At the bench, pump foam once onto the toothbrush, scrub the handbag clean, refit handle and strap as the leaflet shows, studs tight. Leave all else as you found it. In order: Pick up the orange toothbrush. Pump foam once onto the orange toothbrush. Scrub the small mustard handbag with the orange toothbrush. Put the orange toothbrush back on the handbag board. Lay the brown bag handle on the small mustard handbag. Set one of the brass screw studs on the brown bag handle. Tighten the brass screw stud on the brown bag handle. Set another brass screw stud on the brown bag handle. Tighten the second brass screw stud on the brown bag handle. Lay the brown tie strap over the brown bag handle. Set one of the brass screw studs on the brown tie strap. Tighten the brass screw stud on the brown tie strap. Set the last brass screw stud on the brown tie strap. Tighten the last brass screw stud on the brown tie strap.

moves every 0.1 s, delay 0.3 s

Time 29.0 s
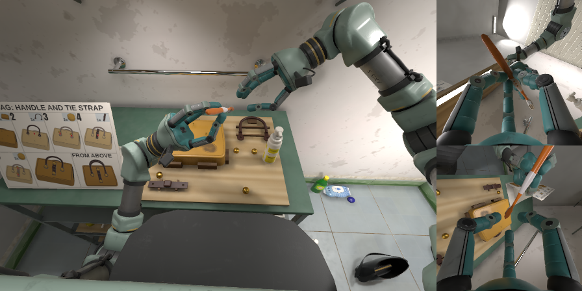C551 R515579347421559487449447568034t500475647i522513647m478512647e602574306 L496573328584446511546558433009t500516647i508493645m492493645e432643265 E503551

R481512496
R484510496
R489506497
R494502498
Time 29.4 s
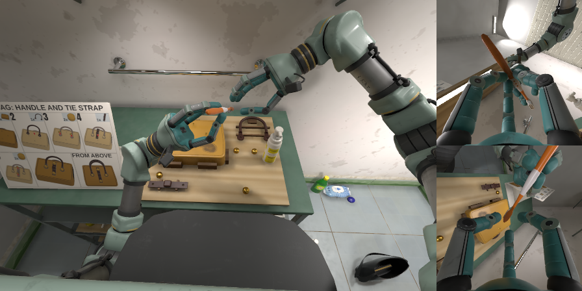C551 R509583347420559487449445566034t500475647i522513647m478512647e599577307 L496573328584446511546558433009t500516647i508493645m492493645e432643265 E503551

hold
hold
Rt500502500i498499500m502499500
Rt500506500i495497500m505497500
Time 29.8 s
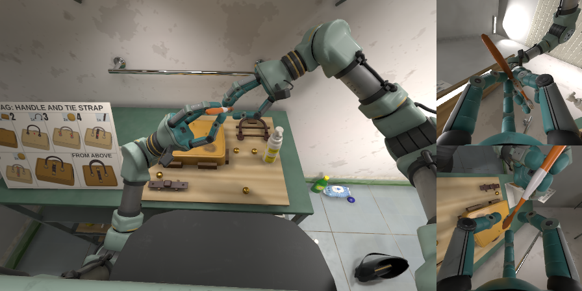C551 R506585346420559487449445566034t500475647i522513647m478512647e598579308 L496573328584446511546558433009t500516647i508493645m492493645e432643265 E503551

hold
Rt500506500i495497500m505497500
Rt500506500i495497500m505497500
Rt500506500i495497500m505497500
Rt500506500i495497500m505497500
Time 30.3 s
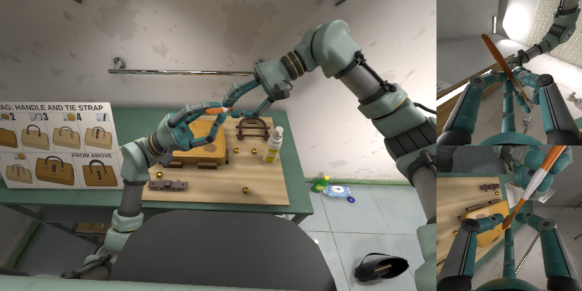C551 R506585346420559487449445566024t500481647i518510647m482510647e598579308 L496573328584446511546558433009t500516647i508493645m492493645e432643265 E503551

Rt500502499i498499499m503498499
Rt500508495i491494494m510493494
Rt500514492i483490489m517489489
Rt500518490i480488487m519487487
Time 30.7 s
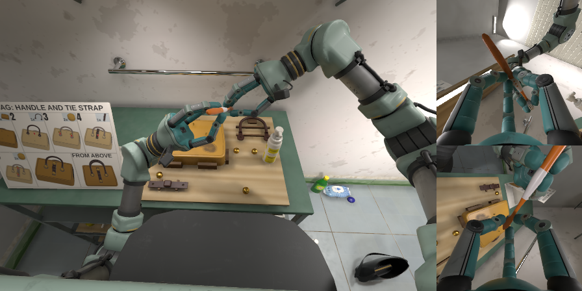C551 R506585346420559487449445566016t500485648i514508648m486509648e598579308 L496573328584446511546558433009t500516647i508493645m492493645e432643265 E503551

Ri486488490m513488490
Rt500518490i491489493m509488492 Li496505497
Rt500517491i492488493m508488493
hold
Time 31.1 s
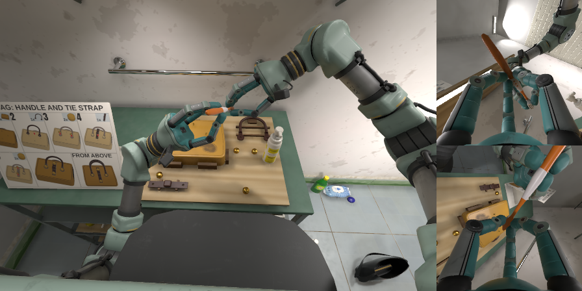C551 R506585346420559487449445566006t500486646i506507643m494507644e598579308 L496573328584446511546558433009t500516647i508493645m492493645e432643265 E503551

hold
Ri493487493m507487493 Lt500494497i497504498m502504498
Lt500499500i499501500m501501500
Lt500501500i501499500m499499500
Rt500518490i494486493m506486493 Lt500502500i502499500m498499500
Lt500503500i504499500m497499500
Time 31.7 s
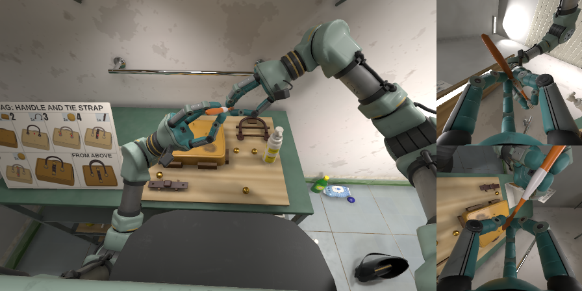C551 R506585346420559487449445566006t500485647i506506643m494507644e598579308 L496573328584446511546558433010t500516647i508492645m492492645e432643265 E503551

Ri495486494 Lt500505499i506498500m494498500
Lt500510499i512495501m488495501
Rt500519489i496486494m505486494 Lt500508499i511496501m488496501
Lt500504500i509497501
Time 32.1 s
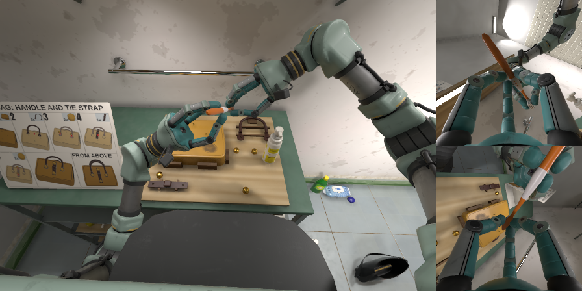C551 R506585346420559487449445566006t500485647i506506643m494506644e598579308 L496573328584446511546558433016t500520647i511491645m489491645e432643265 E503551

Rt500520489m504486494
Ri497486495m503486495
hold
hold
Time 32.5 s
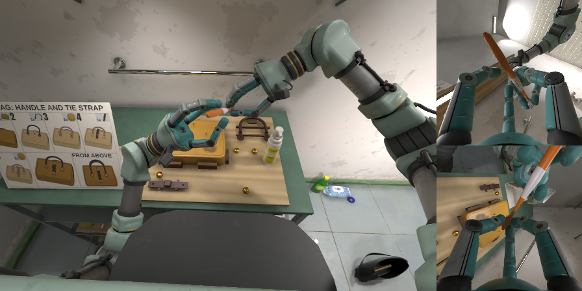C551 R506585346420559487449445566006t500484647i507505644m494506644e598579308 L496573328584446511546558433037t500527647i522487646m478487646e432643265 E503551

hold
L499499498
L495501498
R500500499501499499500 L491504497
R501504501502499495500 L486507497
R500512503505497488500 L482509497
R494527506508495478500 L479510496
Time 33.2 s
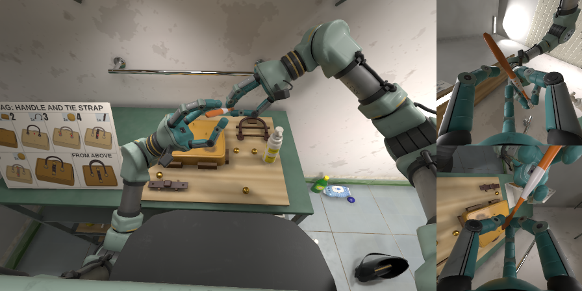C551 R506585346420559487449445566006t500484647i507505644m494505644e598579308 L495573328584446511546558433037t500527647i523487646m477487646e431643264 E503551

R487542507510493469500t500521488m502486495 L476508495
R481553509511492463500e454483526 L472503495
R479558509512491461500 L470497495m499500500
R478560509511490460500i499486496m504487494 L469490495500501500500
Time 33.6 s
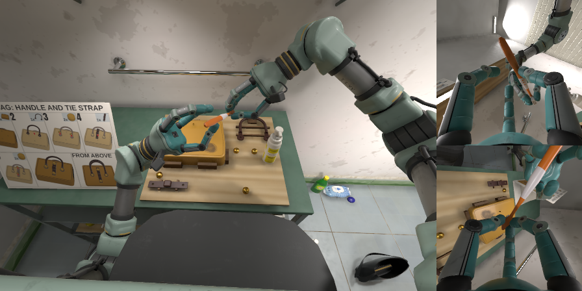C551 R505593348433573488436452560006t500484647i507505644m493505644e593574311 L489577327584446511546558433037t500527647i523487646m477487646e427644261 E503551

R480560508510489461500 L470486495
R483558507508490466500 L472485495
R487554505506492473500 L475485495
R491549503504495482500 L478487495
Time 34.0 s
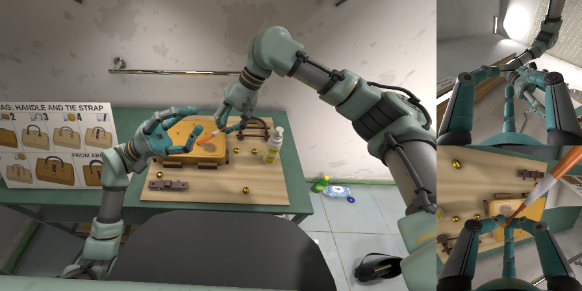C551 R501610351465593491417474549006t500484647i506505644m492504645e581571318 L481576326584446511546558433037t500527647i523487646m477487646e422643260 E503551

R495544501 L482488496
R499538500502499495500 L486490496
R500531499 L490492497
R501519499
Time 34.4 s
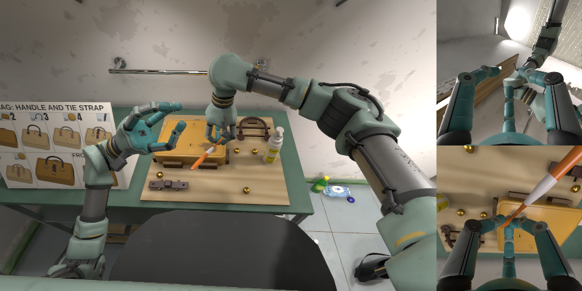C551 R497630353496600495409498541006t500484647i506505644m492504645e562573322 L472572325584446510545558433038t500527647i523487646m477487646e414640260 E503551

hold
hold
hold
R501499498
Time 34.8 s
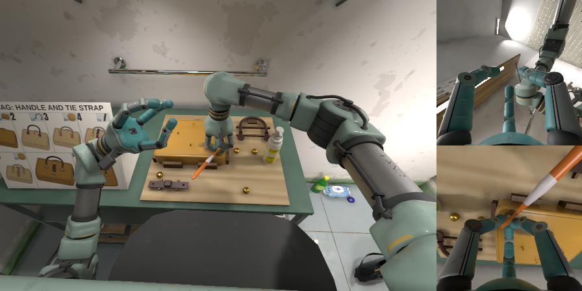C551 R497638353497600496409499540006t500484647i506505644m492504645e560578321 L469570325584446510545558433038t500527647i523487646m477487646e411639260 E503551

Rt500522488i500486496m505488494
hold
hold
R502498499 L502499499
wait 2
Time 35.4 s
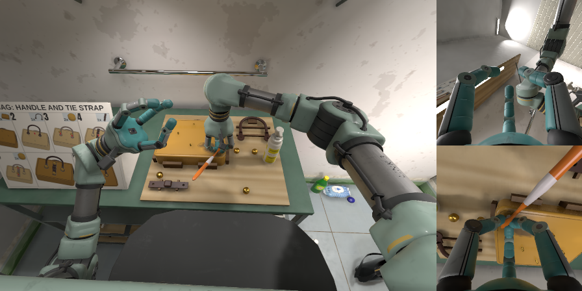C551 R497638353497600496409499540006t500484647i506505644m492504645e560578321 L469570325584446510546558433038t500527647i523487646m477487646e411639260 E503551

L502498498
hold
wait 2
R501501499 L501499499
R501503499500500501500
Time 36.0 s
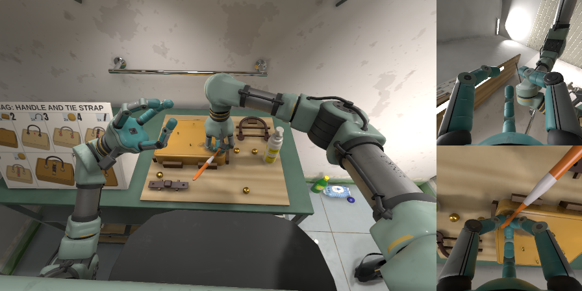C551 R497638353497600496409499540006t500484647i506506644m492504645e561578321 L470570324584446510546558433038t500527647i523487646m477487646e412639260 E503551

R494504499
R483503499
R473502500
R467501500
R465500500
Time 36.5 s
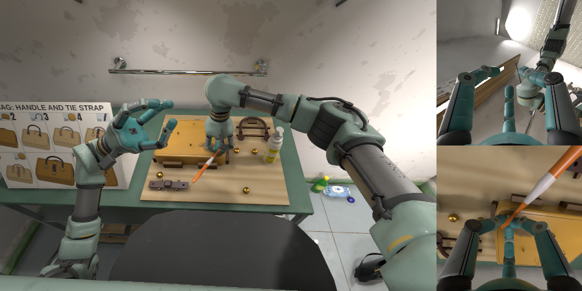C551 R497639353497600496409499541006t500484647i506505644m492504644e559579321 L470570324584446510545558433038t500527647i523487646m477487646e412640260 E503551

R465500499
R479500499
R500500498
R520499498
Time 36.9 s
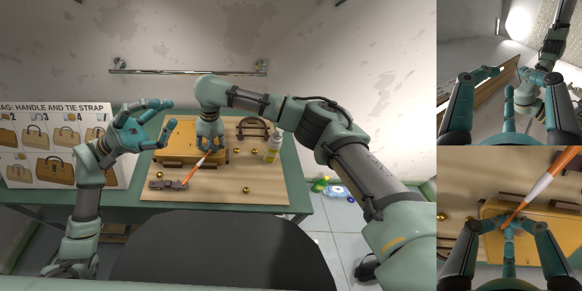C551 R487639354497600496409499541006t500484647i506505644m492504644e549578322 L469570325584446510546558433038t500527647i523487646m477487646e411640260 E503551

R532500497
R537500497
R536500497
R522500498499501500500
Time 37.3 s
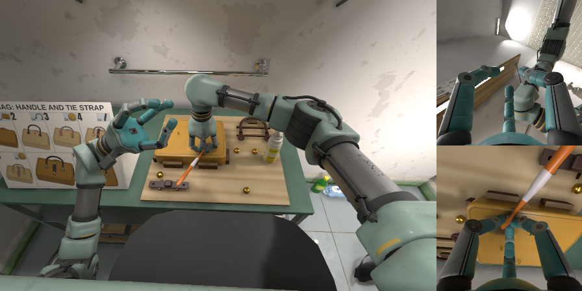C551 R485639354497600496409499540006t500484647i507505644m493505644e549578322 L470570325584446510546558433038t500527647i523487646m477487646e412640260 E503551

R500500499
R481500500
R470500500
R466500500
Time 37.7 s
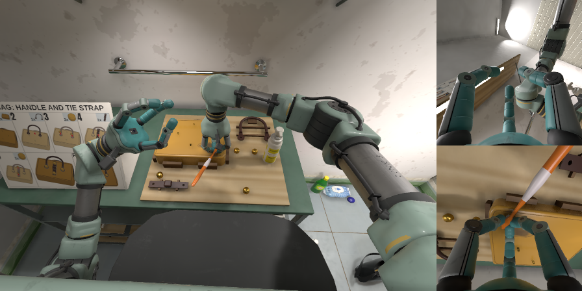C551 R495638353496600496409498541006t500484647i507505644m493505644e559578321 L470570324584446510545558433038t500527647i523487646m477487646e412640260 E503551

R466500500
R480500499
R501500498
R521500498
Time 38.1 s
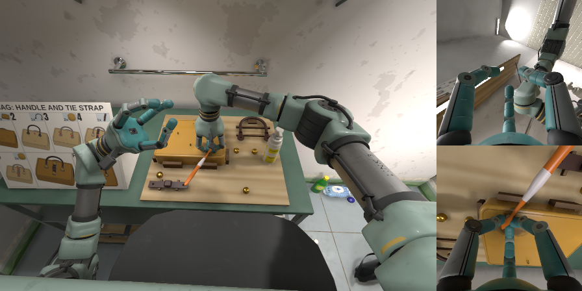C551 R487639354497600496409499541006t500484647i507505644m493505644e549578322 L469570325584446510546558433038t500527647i523487646m477487646e411640260 E503551

R532500498
R536500497t500518491i487491490m514491490
R536500497
R519501499
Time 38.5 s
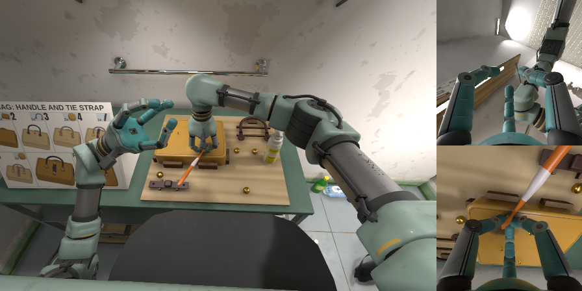C551 R485639354497600496409499541006t500484647i507505644m493505644e549578322 L470570325584446510546558433038t500527647i523487646m477487646e412640260 E503551

R496500502
R474500505
R461500506
R457500507m512489490
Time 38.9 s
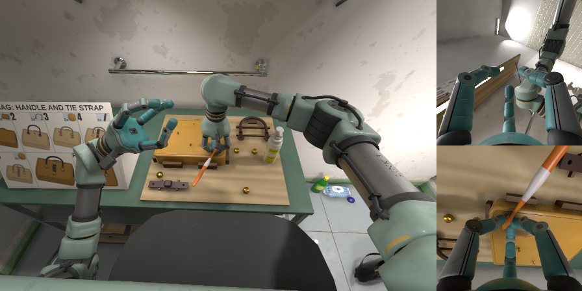C551 R495639353496600496409498541006t500485647i506507644m494507644e559578321 L470570324584446510545558433038t500527647i523487646m477487646e412640260 E503551

R457499506
R476499504
R502499501
R527500499
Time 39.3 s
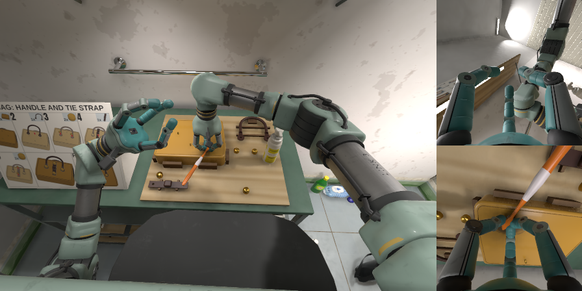C551 R484639356497600495409499541005t500485647i506507644m494506643e544577322 L469570325584446510546558433038t500527647i523487646m477487646e411640260 E503551

R541500499
R546500498
R545500497
R527500498
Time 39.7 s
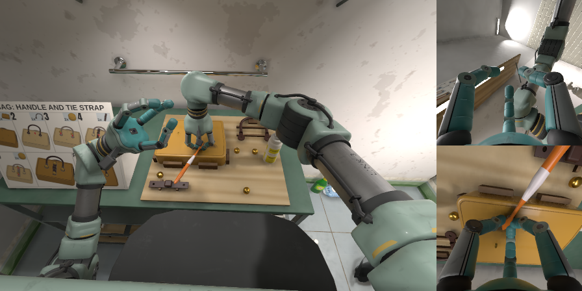C551 R484639357497600496409499541006t500485646i506507644m495507643e548577322 L470570325584446510546558433038t500527647i523487646m477487646e412640260 E503551

R500500498
R475500499
R461500500
R456500500
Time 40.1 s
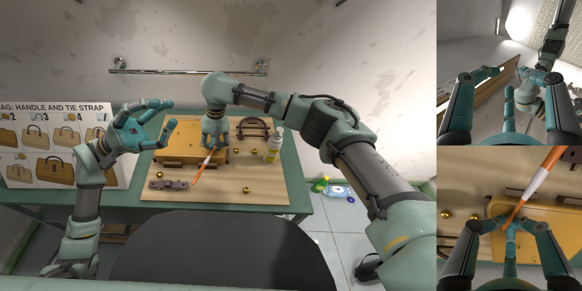C551 R495639356496600496409498541006t500485646i506507644m495507643e557578321 L470570324584446510545558433038t500527647i523487646m477487646e412640260 E503551

R456500500
R465499499
R478499499
hold
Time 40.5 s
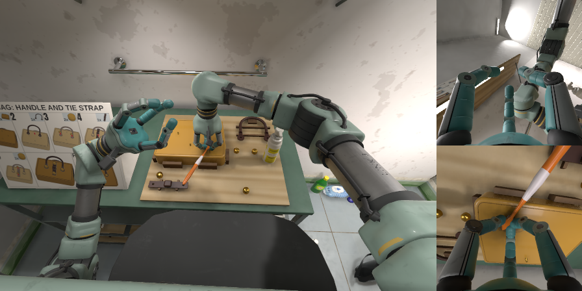C551 R484639357497600496409499541005t500485647i506507644m495506643e544577322 L469570325584446510546558433038t500527647i523487646m477487646e411640260 E503551

hold
hold
hold
R504499499
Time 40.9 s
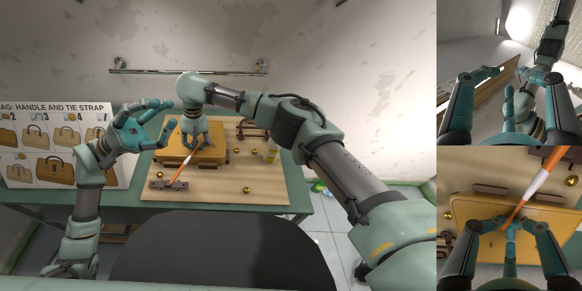C551 R477639357497600496409499541005t500485647i506507644m495506643e538577321 L470570325584446510546558433038t500527647i523487646m477487646e412640260 E503551

R516500500501499500500
R530500502
R541500503
R546500504
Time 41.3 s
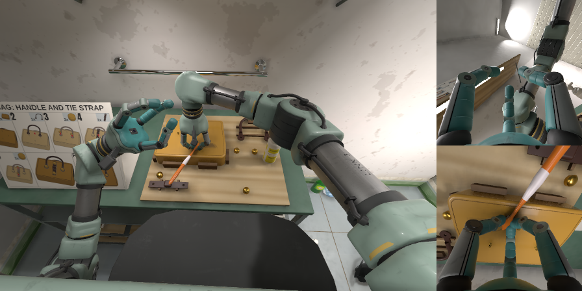C551 R477639357497600496409499541005t500485647i506507644m495507643e538577321 L470570325584446510546558433038t500527647i523487646m477487646e412640260 E503551

R547500504
R539500504
R514500503
R487500501
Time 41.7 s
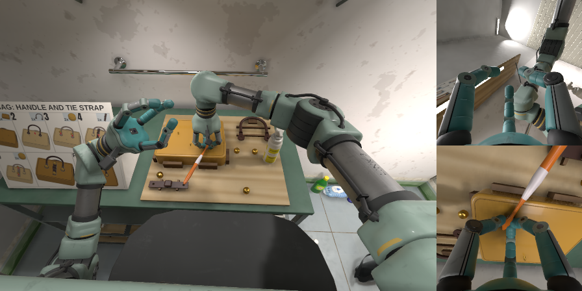C551 R491639358497600497409498540005t500485646i506507644m495507643e552577322 L470570325584446510545558433038t500527647i523487646m477487646e412640260 E503551

R467500501
R457500500
R455500500
R463499500
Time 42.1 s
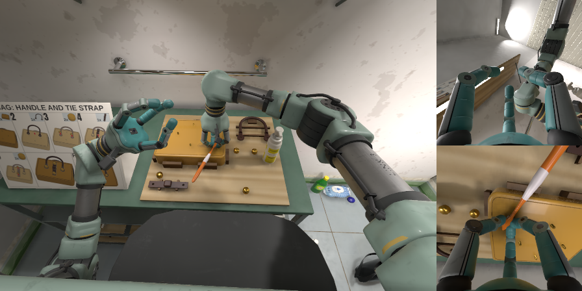C551 R491639360497600497409498541005t500485647i506507644m495507643e551577322 L470570325584446510545558433038t500527647i523487646m477487646e411640260 E503551

R488499499
R515499498
R535499498
R545500497
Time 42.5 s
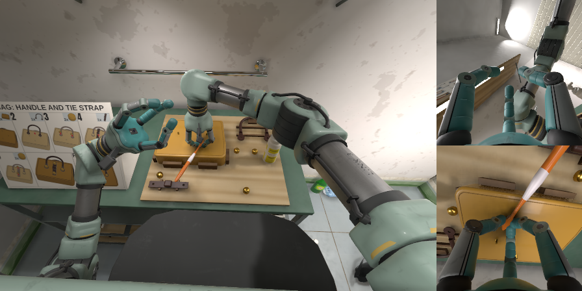C551 R479639360497600496409499540005t500485647i506507644m495507643e538576321 L470570325584446510546558433038t500527647i523487646m477487646e412640260 E503551

R547500497
R539500498
R515500500
R489500503
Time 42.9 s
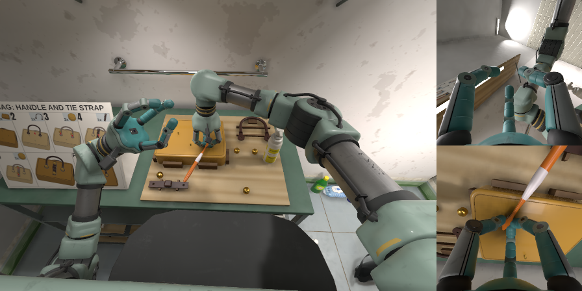C551 R491639360497600497409498540005t500485646i506507644m495507643e551577322 L470570324584446510545558433038t500527647i523487646m477487646e412640260 E503551

R469500506
R459500507
R457499507
R464499505
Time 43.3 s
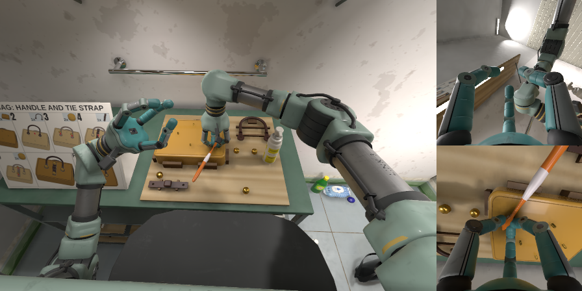C551 R493639360497600497409498540005t500485647i506507644m495507643e554577322 L470570325584446510545558433038t500527647i523487646m477487646e411640260 E503551

R488499502
R513499500
R533499499
R542500498
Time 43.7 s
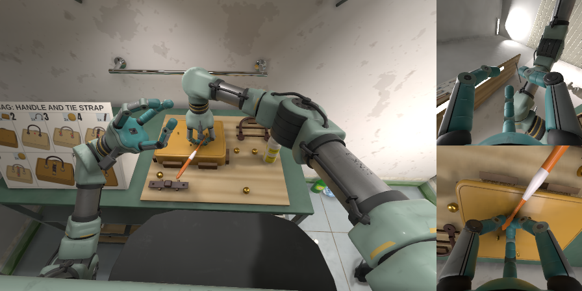C551 R481639363497600496409499540005t500485647i506507644m495506643e539576321 L470570325584446510546558433038t500527647i523487646m477487646e412640260 E503551

R544500497
R535500497m512489491
R512500498
R487500499
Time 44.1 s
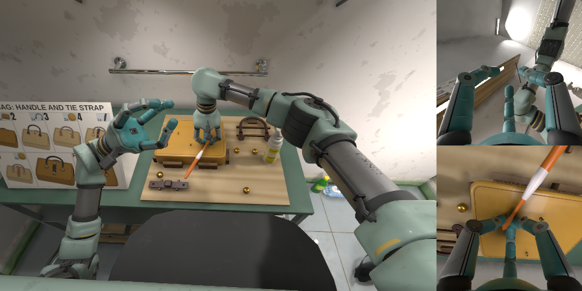C551 R491639363497600497409498540005t500485646i506507644m495507643e549577322 L470570324584446510545558433038t500527647i523487646m477487646e412640260 E503551

R469500500
R460500500
R458500500
R465500499
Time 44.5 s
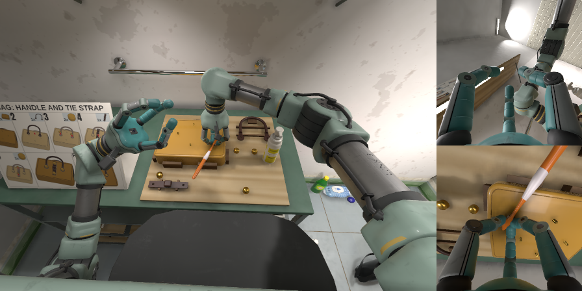C551 R491639363497600497409498540005t500485646i506507644m495507643e549577322 L469570325584446510545558433038t500527647i523487646m477487646e411640260 E503551

R488499498
R512499498
R532499498
R541500498
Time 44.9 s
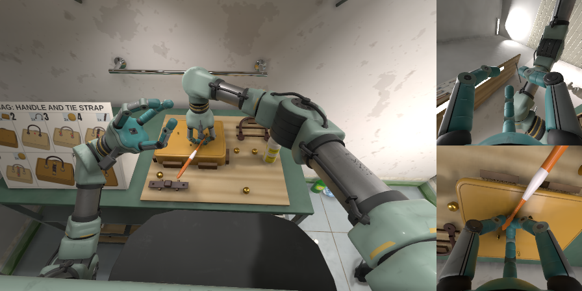C551 R481639363497600496409499540005t500485646i506507644m495507643e539576321 L470570325584446510546558433038t500527647i523487646m477487646e412640260 E503551

R543500497
R539500497
R527500497
hold
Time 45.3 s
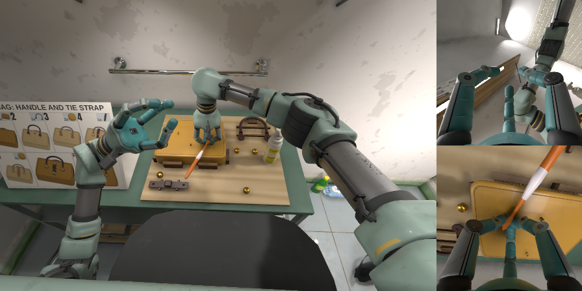C551 R491639363497600497409498540006t500485646i506507644m495507643e549577322 L470570324584446510545558433038t500527647i523487646m477487646e412640260 E503551

hold
hold
hold
R502488499 L504498499503498503500t500498499i499501500m501500500
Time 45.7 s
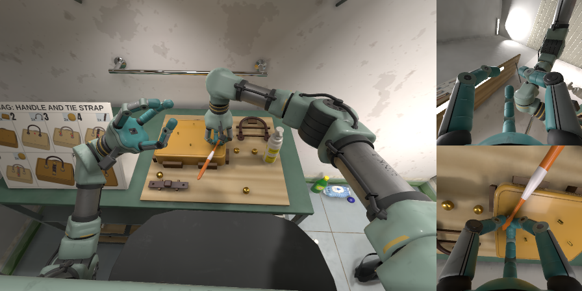C551 R497639362497600497408498540006t500485646i506507644m495507643e555577322 L469570325584446510546558433038t500527647i523487646m477487646e411640260 E503551

R502475499 L506497500507497507500t500497499i498502500m502501500
R502460498500500502500 L509496500512495512500t500493498i494504498m507504498
R502451497501498505500 L511495501516494515500t500499500i499501500m501501500
R506448493504495514500 L514495501519494518500t500501501i501499501e490487526
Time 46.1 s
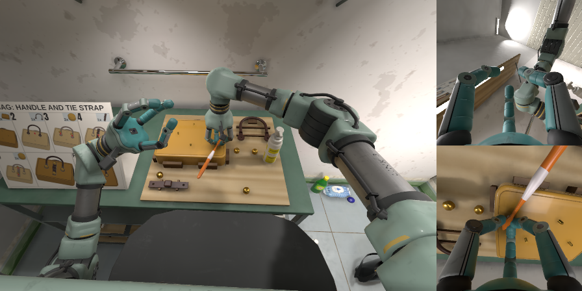C551 R497637362497600497409499541006t500485646i506507644m495507643e556576322 L470570325585448510545561435036t500525646i522487646m477487646e411639261 E503551

R512446490508492524500 L516495501521494520500t500503501
R517448488512490533500 L517495502523495521500
R520449486514488538500 L518495502524496521500
R520451485516488539500 L517494502525499520500
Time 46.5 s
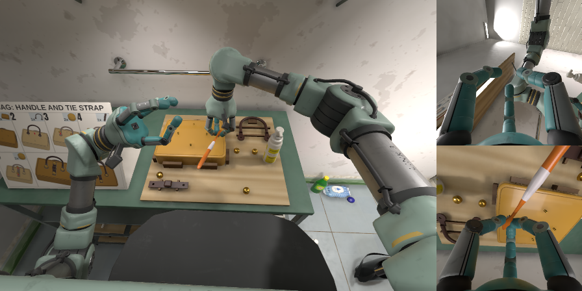C551 R498622361486599500408487536006t500485646i506507644m495507643e565570322 L474569325592462507537579450033t500524647i521488647m479488646e408636267 E503551

R520452485518488539500 L516494502525500519500
R519453485520490538500e551549459 L516494502526502519500
R519453485521491538500 L516495502526503519500
R518454486522492538500 L517495503526505518500
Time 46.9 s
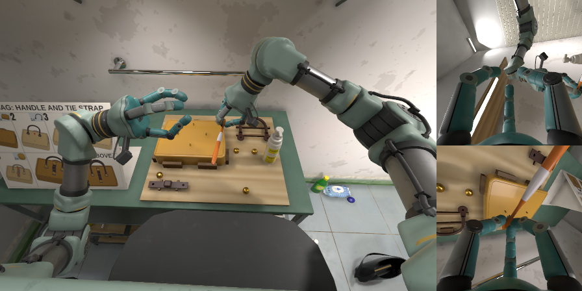C551 R502608358451587510416451522006t500485646i506507644m495507643e584576316 L479569326598479503521594472034t500525647i522487647m479488646e405631275 E503551

R518454486522492538500 L517495503526507517500e503470541
R517455486523494538500 L517494503526509516500e507469541
R517455486524495538500 L517494502526511516500e509468540
R516455486525497538500 L517494502526513515500
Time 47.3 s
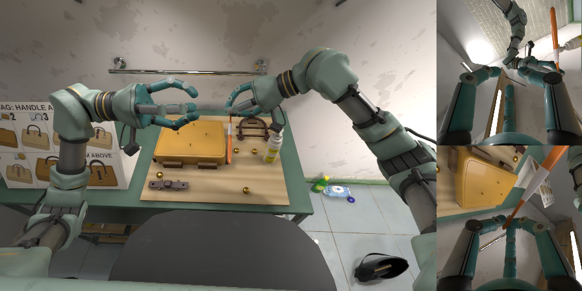C551 R507592353420557520442418499006t500485646i506507644m495507643e599590302 L484568327600499496501600499034t500525647i522487647m479488646e402622287 E503551

R515455487525499538500 L517495502525514514500
R514456487524501537500 L516495502523514512500
R513459488522502535500 L515495502520514511500
R511465490519502530500 L512495501516512508500
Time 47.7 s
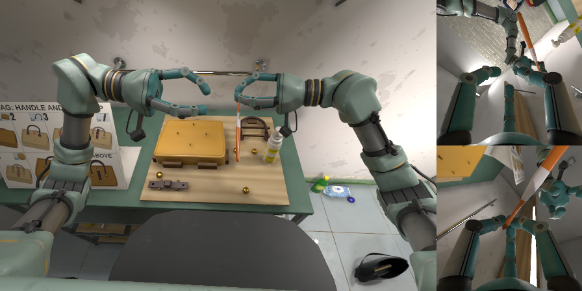C551 R512575349403509525484406470006t500485646i506507644m495507643e600611287 L490567328597521485485594532034t500525647i522487647m479488646e405610303 E503551

R509472491515502524500 L509496501513510506500
R506482494510502516500
L503498500504503502500
hold
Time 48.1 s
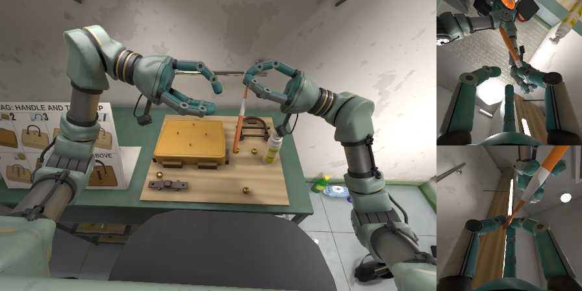C551 R516564346407474525511414451006t500485646i506507644m495507643e591623281 L494566328592533478482584550034t500525647i522487647m479488646e408602309 E503551

hold
L500499498
hold
hold
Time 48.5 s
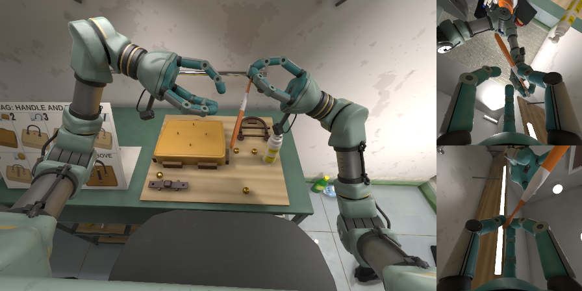C551 R517560345410463524519419445006t500485646i506507644m495507643e584628279 L495566328590536476482581555034t500525647i522487647m479488646e410599312 E503551

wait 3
R499498499 L499499499
hold
hold
R499499499
hold
hold
